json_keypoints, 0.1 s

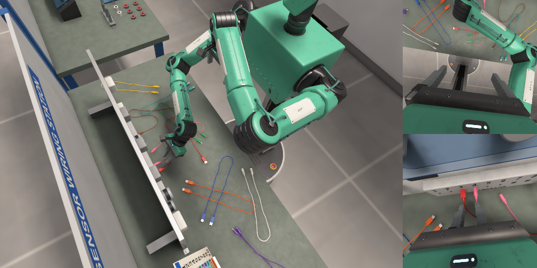R 635 22 103, 57 3 -82, 4 -100 -1, 25. L 343 -48 493, 0 0 -100, 0 -100 0, 110. Base. Camera 754 497 1216, -26 -40 -88, -87 49 3
{"right": {"points": [567.3, 17.6, 201.4, 634.3, 43.9, 102.7, 636.2, -0.9, 102.4]}, "left": {"points": [343.6, -48.2, 612.6, 343.4, -113.3, 492.7, 343.2, 16.7, 492.6]}, "base": [0.0, 0.0, 0.000]}

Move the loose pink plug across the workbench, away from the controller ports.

{"right": {"points": [578.1, -30.7, 202.5, 636.7, 1.1, 100.2, 643.2, -43.3, 100.0]}, "left": {"points": [344.1, -48.6, 612.5, 344.0, -113.6, 492.5, 343.8, 16.4, 492.5]}, "base": [0.1, 0.1, 0.000]}
